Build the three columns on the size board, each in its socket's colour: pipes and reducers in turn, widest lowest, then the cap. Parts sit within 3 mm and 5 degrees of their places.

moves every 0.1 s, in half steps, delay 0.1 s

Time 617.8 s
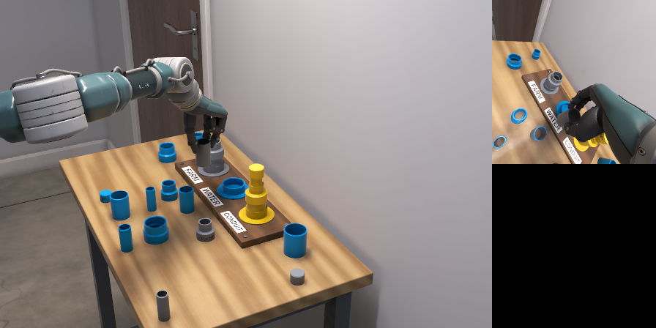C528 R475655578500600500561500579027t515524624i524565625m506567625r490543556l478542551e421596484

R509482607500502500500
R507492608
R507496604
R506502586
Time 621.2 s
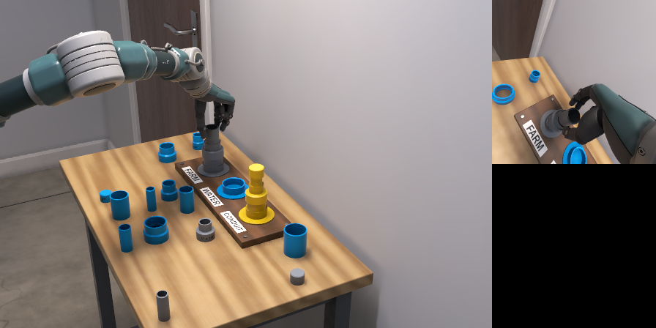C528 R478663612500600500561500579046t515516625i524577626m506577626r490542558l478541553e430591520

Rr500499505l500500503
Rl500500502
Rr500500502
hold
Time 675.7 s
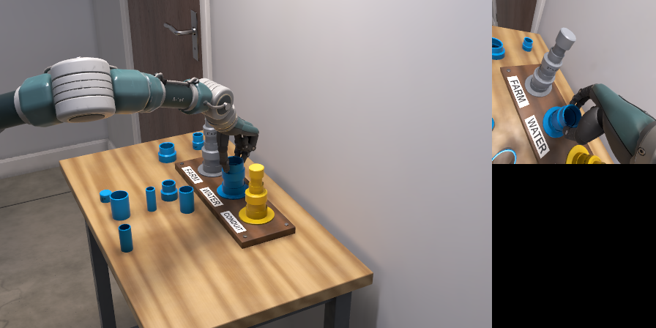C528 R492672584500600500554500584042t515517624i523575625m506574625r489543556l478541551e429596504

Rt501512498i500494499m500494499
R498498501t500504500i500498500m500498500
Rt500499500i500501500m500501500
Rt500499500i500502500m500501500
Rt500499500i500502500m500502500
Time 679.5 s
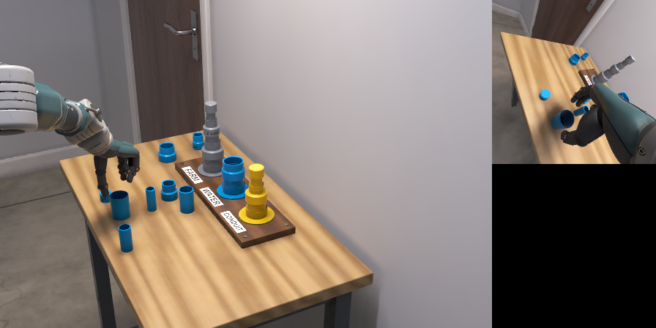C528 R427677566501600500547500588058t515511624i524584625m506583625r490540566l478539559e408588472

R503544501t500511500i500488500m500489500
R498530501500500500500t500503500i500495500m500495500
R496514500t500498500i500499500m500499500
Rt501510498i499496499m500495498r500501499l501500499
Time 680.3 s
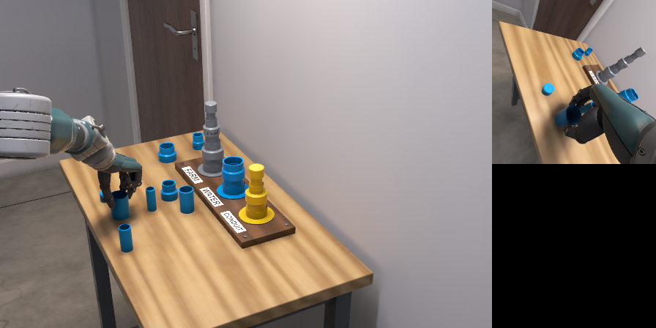C528 R428685565500600500547500588034t515522624i524571625m506571625r490540563l479539557e412597471

Rt502523494i499487497m500488496l500500498
Rt501521495i499488497m500489497r500500497l500500498
Rt501519496i499490498m500490498l500500498
Rt501516496i498491498m500491498r500501497l500501498
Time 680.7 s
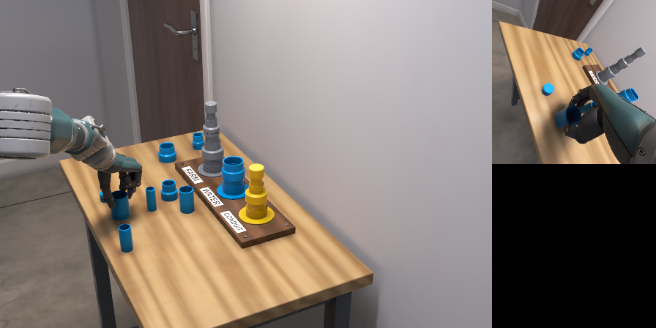C528 R428685565500600500547500588034t515522624i524571625m506571625r490540560l479540554e412597471

Rt501515497i498492499m500492498l500501498
Rt501513498i499493499m500493498
R499502503m500494498r500501499l500501499
Rt501512498i499494499l500501499
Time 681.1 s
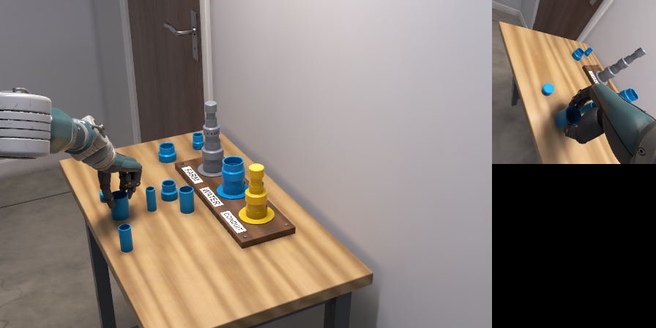C528 R428685565500600500547500588035t515521624i524571626m506571626r490540557l478541552e412597471

Rt501511498r500501499
Ri499495499m500495499r499501499
Rr499502499
R496496500t501511498
R496472500
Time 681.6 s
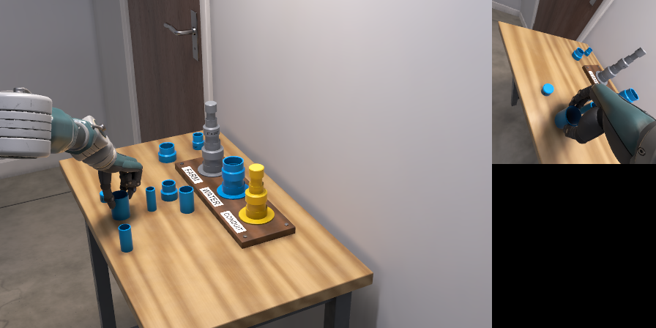C528 R428685566500600500547500588035t515520624i524570626m506570625r490542556l478542551e412597471

R499444503
R516420507
R534410511
R561418519e473422538
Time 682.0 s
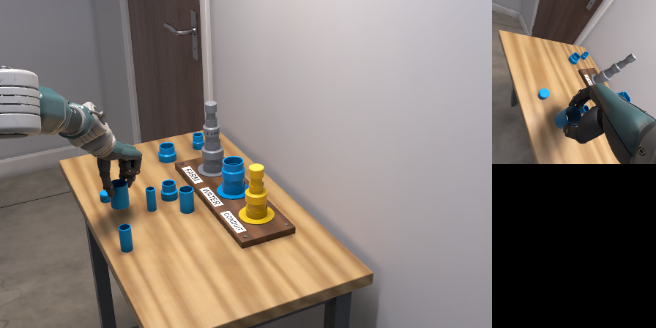C528 R429675566500600500547500588035t515520624i524571626m506571626r490543556l478542551e408586473

R581434526e503482521
R594452530e530524513
R599462530e542536518
R602466531e545530528
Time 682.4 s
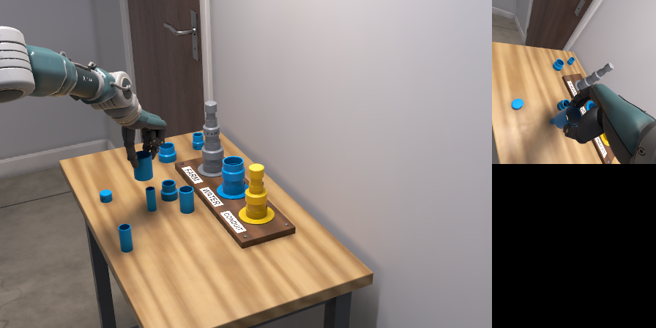C528 R445660571500600500547500588035t515520624i524571626m506571626r490543556l478542551e407578479

R602470531
R602476531
R604482531
R604490531
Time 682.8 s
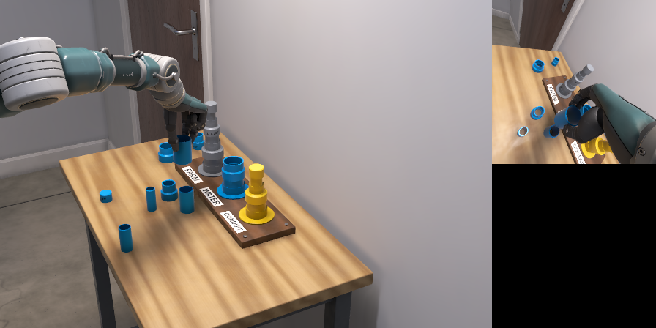C528 R466654577499600500546501589035t515520624i524571626m506571626r490543556l478542551e416583487

R599496530
R582502523
R560504517
R530502509
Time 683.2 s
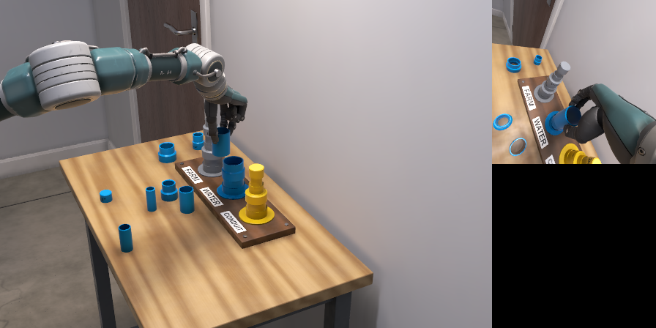C528 R487653584499600500546501589035t515520624i524571626m506571626r490543556l478542551e425589500

R508500502
hold
hold
hold
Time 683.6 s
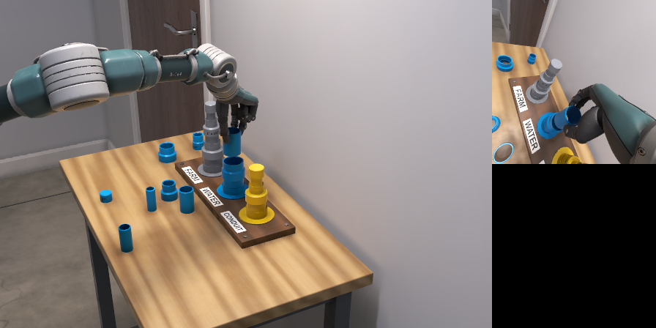C528 R491654585500600500546500589035t515520624i524571626m506571626r490543556l478542551e427590503

hold
hold
R497496499
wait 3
R498510501
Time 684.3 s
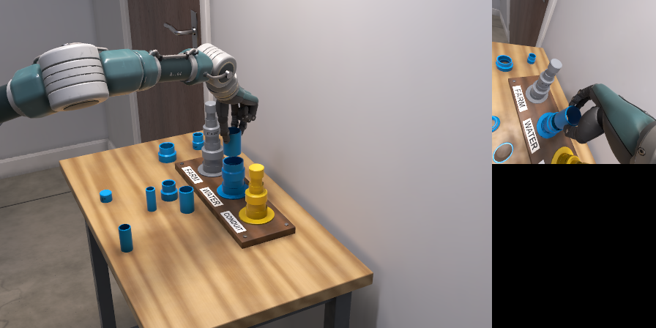C528 R491653584500600500546500589035t515520624i524571626m506571626r490543556l478542551e427590503

R500522500
R500524500
R500516500
R496512500
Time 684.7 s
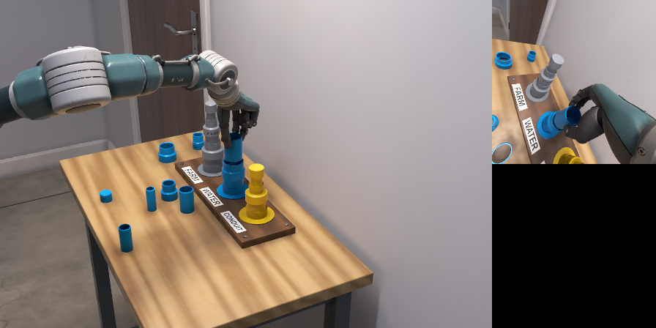C528 R492657585500600500546500589035t515520624i524571626m506571626r490543556l478542551e427592503

R496512500
R496514500
R497516499
R496516500
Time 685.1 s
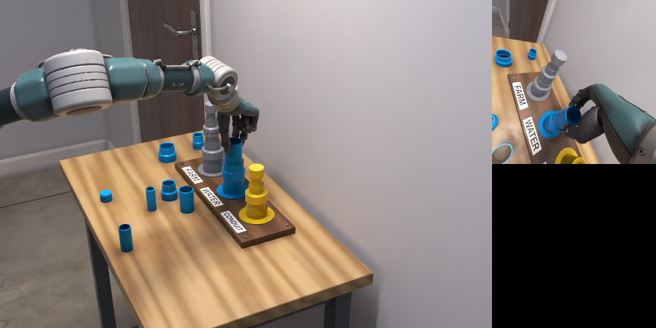C528 R492661585500600500546500589035t515520624i524571626m506571626r490543556l478542551e428593503

R496516500
R496510500
hold
hold
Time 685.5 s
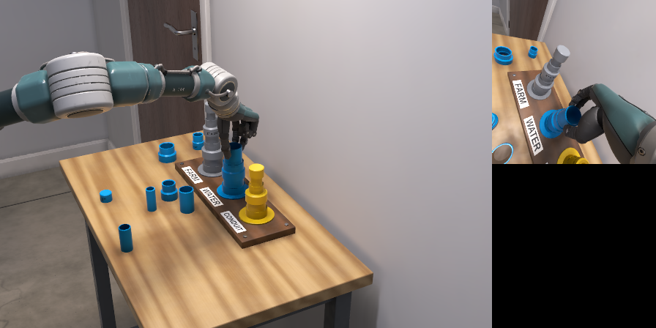C528 R492663584500600500546500589035t515520624i524571626m506571626r490543556l478542551e428594503

Rt501506499i500497499m500497499
R497498499t500501500i500499500m500499500
Rt500499500i500501500m500501500
Rt500499500i500502500m500502500
Rt500498500i500503500m500503500
Rt500497500i500503500m500503500
Rt500492500i500509500m500509500r500499504l500499503
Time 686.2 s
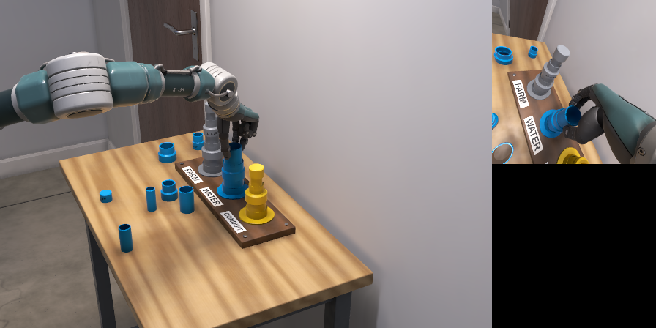C528 R492663584500600500546500589040t515518624i524573626m506573626r490543556l478542551e428594503

Rt500494500i500509500m500509500
Rt500501500i500502500m500503500r500498507l501498506
R496484500t500499500i500502500m500502500
R495462498t500495500i500505500m500505500r500501503l500500503
